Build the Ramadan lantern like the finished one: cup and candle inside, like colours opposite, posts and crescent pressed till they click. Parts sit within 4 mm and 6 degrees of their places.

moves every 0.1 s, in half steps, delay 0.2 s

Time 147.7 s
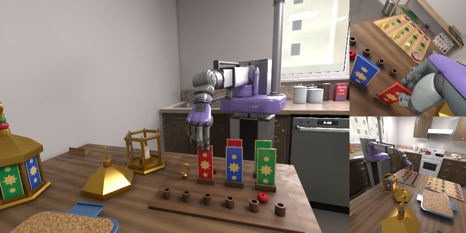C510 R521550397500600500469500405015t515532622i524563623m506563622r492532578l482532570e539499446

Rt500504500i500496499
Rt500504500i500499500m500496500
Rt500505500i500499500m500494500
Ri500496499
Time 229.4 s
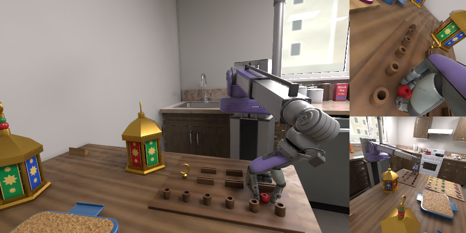C510 R555579371500600500408500540021t516525622i524562623m506561623r492531578l482532570e585525388

R499488502t500506498i499497499m500495498r500499496l501499496
R499470504r500499496l501499496
R489450511500498500500r500499496
R471436526t501508499m499496499r500499496l501500498
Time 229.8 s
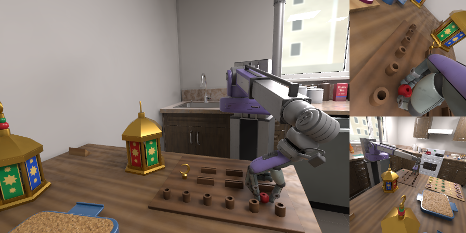C510 R555579371500600500408500540019t515527622i523560622m507562623r492530574l483531565e585524388

R450428543500496500500
R432424556500496500500r500500497l500501499
R423424563500494500500
R418426566499494502500t501509497r500500497
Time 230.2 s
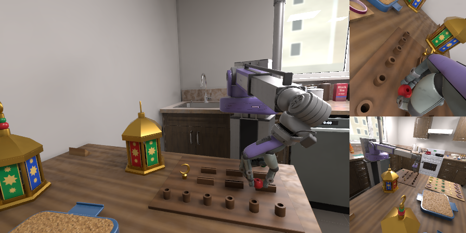C510 R550568375500600500408500539019t515527622i523560622m506562623r492529570l484530561e581514393

R417428567499494502500t501510497i500496499m500495498r500500497l501500499
R417432567500494500500r500500496l501500498
R418434566500494500500m500494498
R417434567502494501500r500500496l500500499
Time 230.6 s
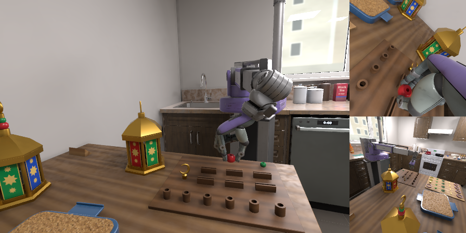C510 R535554387500600500406500535018t516527622i523560622m506562623r492529568l483531560e568502406

R415434569501494503500l500500499
R414434570499494502500
R414436570499494502500
R414436570500494500500
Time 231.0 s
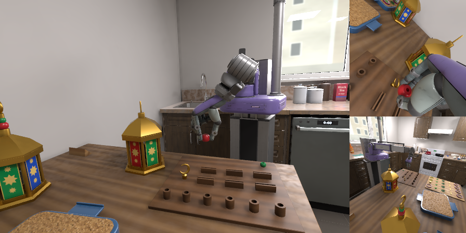C510 R519541400500600500405500531018t516527622i524560622m506562623r492529565l483531557e554491419

R414438570500494500500
R414440570500494500500
R414440570501494503500
R412442570501494503500
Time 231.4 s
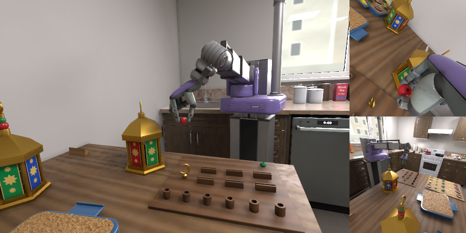C510 R502529413501600500404501527018t516527622i524560622m506562623r492529564l483531557e541481432

R412442570499494502500
R411444573500494500500
R411446573499494502500
R413452572499494502500
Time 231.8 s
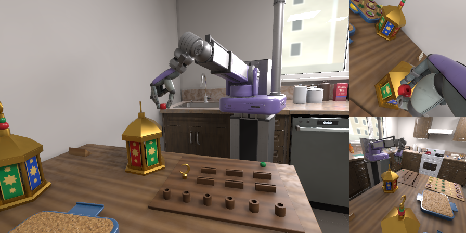C510 R485518426500600500403500523018t516527622i524560622m506562623r492529564l483531557e527472444

R423466563
R441484550502496501500
R463496531
R483500517
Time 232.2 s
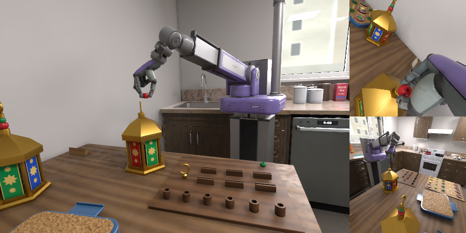C510 R468509440500600499402501519018t516527622i524560622m506562623r492529564l483531557e512464456

R496498505499500502500t500507498i499497499m500496498l501500501
Rr499500500l501500502
R502498501r499500501l501500503
hold
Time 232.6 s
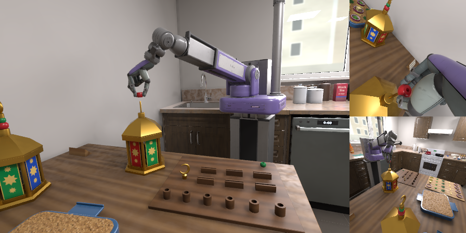C510 R463508444500600500402500518018t516527622i524560622m506562623r492529564l483531557e508464459

hold
R502500501
hold
hold
R501498503
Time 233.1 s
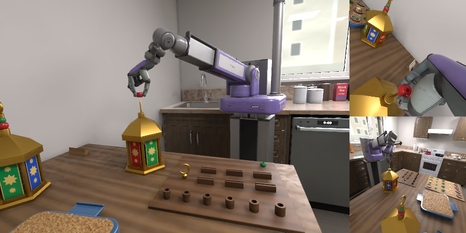C510 R463508443500600500402500518019t516527622i524560622m506562623r492529566l483531559e508464459

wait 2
R501508503
R499516502
R499518502
R499514502
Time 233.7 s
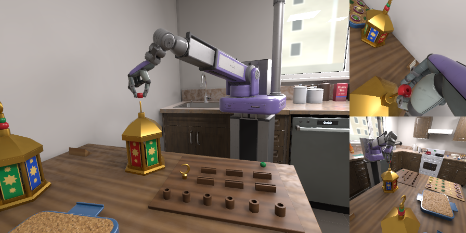C510 R463510443500600500402500518019t516527622i524560622m506562623r492529566l483531559e509465459

R501510503
R501508503
hold
hold
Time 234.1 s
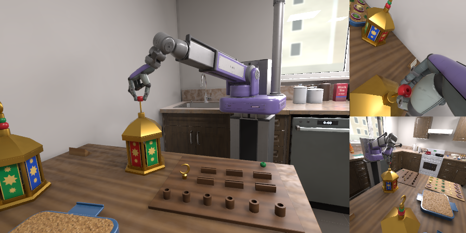C510 R463513443500600500402500518019t515527622i524560622m506562623r492529566l483531559e509467459

hold
R502512501
R502526501
R502536501
R501538503
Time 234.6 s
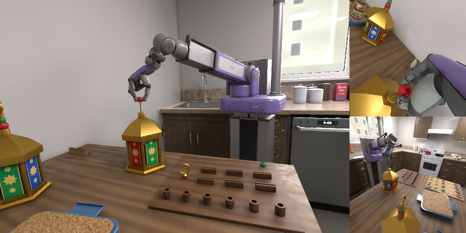C510 R463514443500600500402500518019t515527622i524560622m506562623r492529566l483531559e509469459

R501536503
R501528503t500505499i500498500m500496499r500501500l500500502
R501516503t500502500i500499500m500499500r500501500l500500501
Rt500499500i500500499m500501500r500500499l500500499
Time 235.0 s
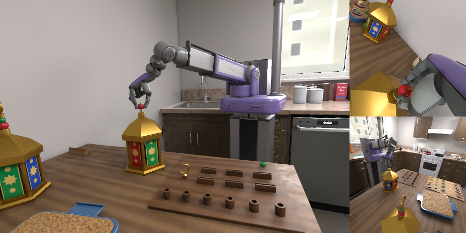C510 R463521443500600500402500518019t515527622i524560622m506562623r492529566l483531559e509475459

Ri500501500r500499499l500500499
Rt500499500
Rt500499500i500502500m500501500
Rt500497500i500503500m500503500
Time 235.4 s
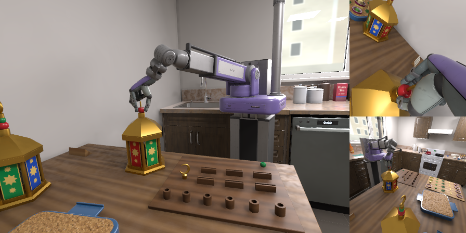C510 R463523443500600500402500518022t515526622i524562623m507564623r492529566l482531558e509477460

Rt500494500i500508500m500509500r500500503l500500502
Rt500496500i500508500r499501506l500501508
Rt500499500i500507500r499501506l500501506
Rr500500505
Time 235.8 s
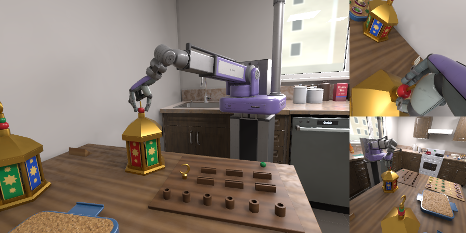C510 R463523443500600500402500518031t515522622i524567623m507570623r492529568l482531560e509477460

Ri500502500r500501503l500500505
R499496502r500501503
R499476502l500500504
R502454501t500502500i500499500m500498500r500501502l500501503
R513436500t500505499i500498500m500497499
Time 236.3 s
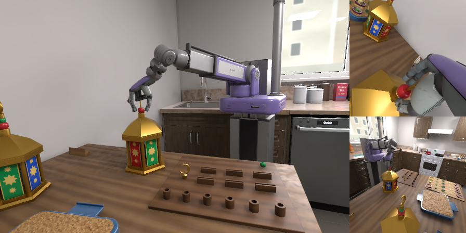C510 R463523443500600500402500518036t515522622i524573623m507573623r492530575l482531568e509477460

R527436497t500502500i500499500m500499500
R561456491i500499500
R593484485
R613508482
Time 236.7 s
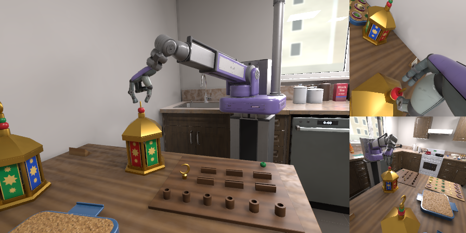C510 R465513443500600500402500518031t515525622i524571623m507571623r492531578l482532570e511468459

R618518482500498500500
R618528480
R617532479
R614538481
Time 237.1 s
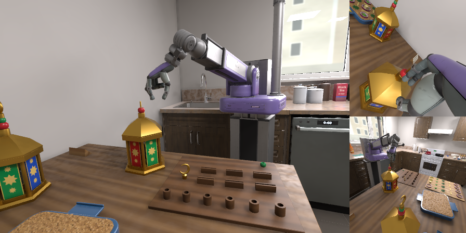C510 R485513439499600500402499517032t515524622i524571623m507572623r492531578l482532570e529468458

R614540481
R614542481
R611544482
R611548482499498497500
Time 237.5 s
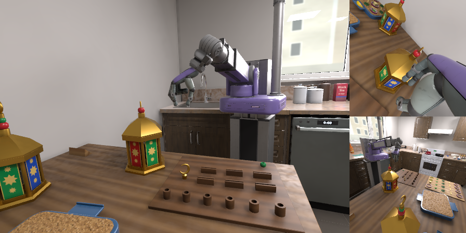C510 R508520435499600500401499517032t515524622i524571623m507572623r492531578l482532570e549475456

R611550482
R608552480
R605554481
R605556481
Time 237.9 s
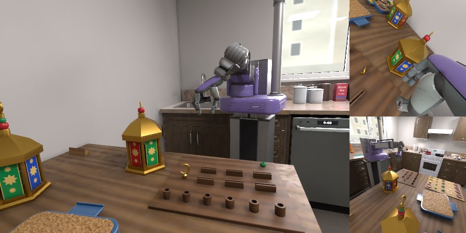C510 R530529431499600500401499516032t515524622i524571623m507572623r492531578l482532570e567482454

R604560483
R601562482501498498500
R600568484
R595572484
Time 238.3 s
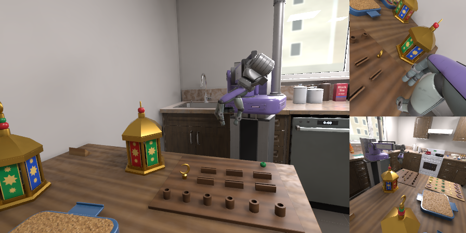C510 R551540427499600500401499516032t515524622i524571623m507572623r492531578l482532570e584491452

R591578485
R578580486
R562582489
R541570494
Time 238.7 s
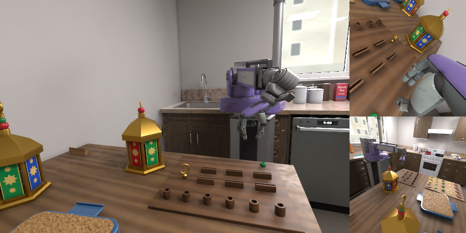C510 R570555424499600500401499515032t515524622i524571623m507572623r492531578l482532570e599503449

R520550499
R504524501
R499508502
hold
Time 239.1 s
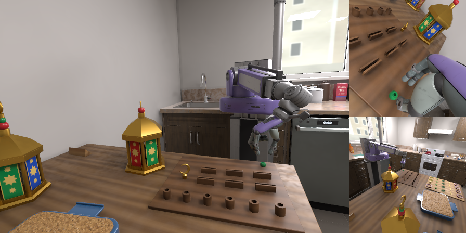C510 R579569422499600500401499515032t515524622i524571623m507572623r492531578l482532570e607514447

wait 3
R497498501
hold
R497498501
hold
hold
R497512501
R497528501
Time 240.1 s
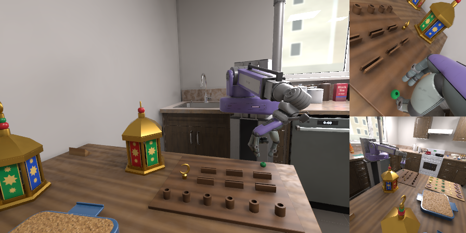C510 R579570422500600500401500515032t515524622i524571623m507572623r492531578l482532570e606515446

R497538501
R499538502
R499532502
R499522502
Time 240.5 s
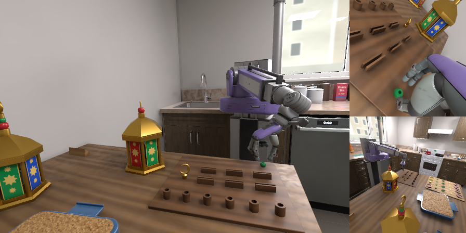C510 R579574422500600500401500515032t515524622i524571623m507572623r492531578l482532570e606519446

R499512502
R499504502
hold
Rt500504500i500497500m500495500
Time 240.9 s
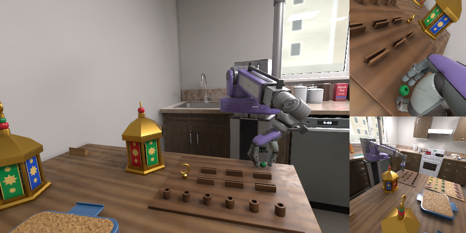C510 R579580422500600500401500515032t515524622i524571623m507572623r492531578l482532570e606523446

Rt500505500i500495500m500494500
Rt500505500i500495500m500494500
Rt500505500i500495500m500494500
Rt500505500i500495500m500494500
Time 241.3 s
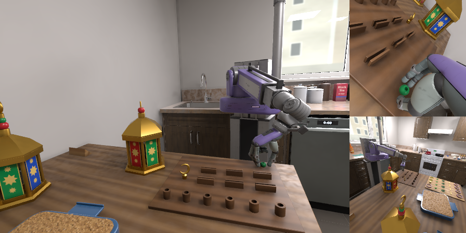C510 R579580422500600500401500515025t515527622i524567623m507567623r492531578l482532570e606523446

R497500501t500505499i500495499m500494499
Rt500506499i500495499m500494499
Rt500501500m500499500
Ri500499500
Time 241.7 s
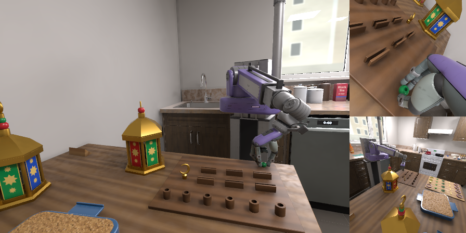C510 R579580422500600500401500515015t515531622i524561622m507560623r492531578l482532570e606523446

Rt500504499i499503501m499497499
Rt501509497i499500500m499494498r500499497l501500498
Rt501511496i499498499r500499496l502499496
Rt500509497m500495498r500499496
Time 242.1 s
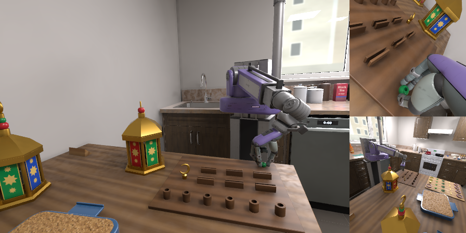C510 R579580422500600500401500515014t515531622i524561623m506560623r492531578l482532570e606523446

Rt500509497i500496499m500494497r500499496l502500496
R499488502r500499496l502500496
R499470502r500499496l501499496
R485452501500496500500m500494498r500499496l500499496
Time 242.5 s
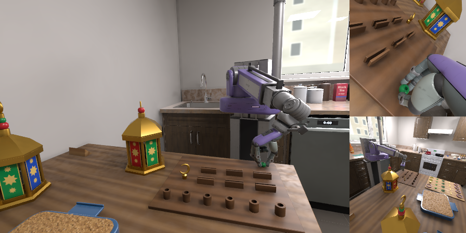C510 R579580422500600500401500515011t516533621i524561622m506559623r492530573l483531565e606523446

R458440497500492500500r500499496l500499496
R430432498500488500500r500499496
R410428496500484500500r500499496l501501498
R399430497500482500500
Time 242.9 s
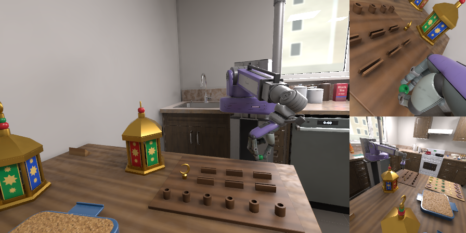C510 R574570422500600500401500512011t516533622i524561622m506559623r492529569l483530559e604517447

R394434497500482500500r500500497l500501499
R392434498497480501500
R393436501497480501500
R394436503499480502500r500501498
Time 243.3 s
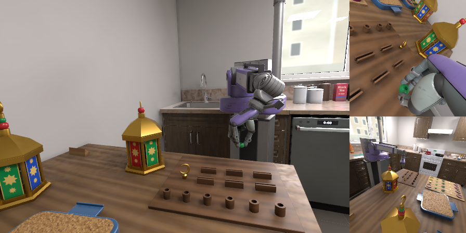C510 R555557421501600501400501500011t516533622i524561622m506559623r492528566l483531557e588505449

R393438507499482502500
R390438510499480502500
R390438515499480502500
R390438519499480502500
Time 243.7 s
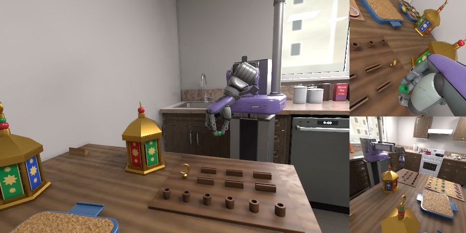C510 R534544421501600500401501487011t516533622i524561622m506559623r492529565l483531557e571495452

R391438523499480502500
R391442528499480502500t499508498i499496499r500500498
R395442531499480502500
R396442534499480502500
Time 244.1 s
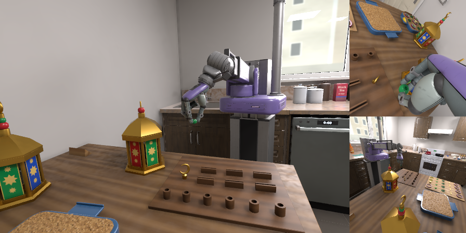C510 R512532424500600500404501473011t516533622i524561622m506559623r492529565l483531557e552486457

R394442537499480502500
R395444542499480502500
R396446545500480500500
R398448545500480500500
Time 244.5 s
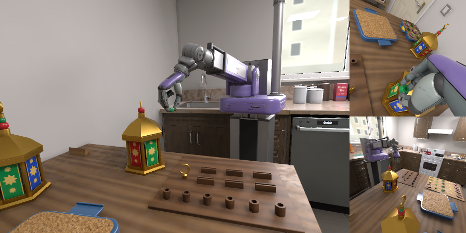C510 R491521431500600500409500460012t515533622i524560622m506558623r492529564l483531557e533477463

R399450548499480502500
R409458545499482502500
R428472537499486502500
R452484525500492500500
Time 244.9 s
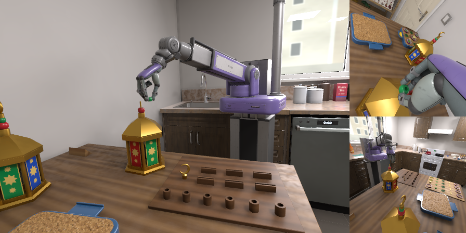C510 R471512439500600500415500447012t515533622i524560622m506558623r492529564l483531557e514468472

R478494513500496500500
hold
hold
hold
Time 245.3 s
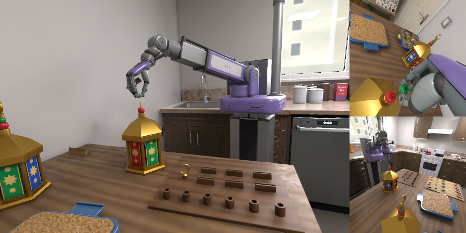C510 R463509443500600500418500443012t515533622i524560622m506558623r492529564l483531557e503464477

hold
Rt501509497
R502498501
hold
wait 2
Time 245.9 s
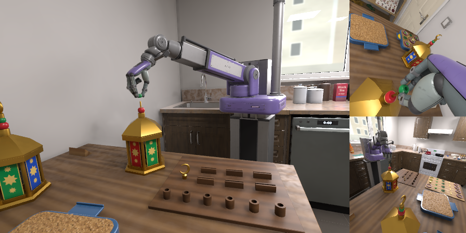C510 R463509443500600500418500443011t515533622i524560622m506558623r492529564l483531557e503465477

R503508503
R504518506
R502520505
R501514503
R499510502
